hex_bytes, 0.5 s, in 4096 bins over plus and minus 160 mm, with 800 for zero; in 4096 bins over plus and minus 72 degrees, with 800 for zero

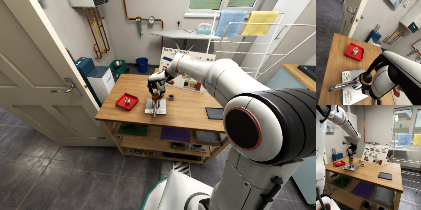R -10 517 559, -1 100 -1, -74 0 67, 30, tips 20 33 176, 21 105 178, 9 64 89, -14 61 80, -31 60 72. Base. Camera 647, 0 74 67, 100 0 0

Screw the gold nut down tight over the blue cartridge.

6926067F78037F776BAC780C7888007FA88A7FC8007F28BE8057CA87F8027D9865800800800
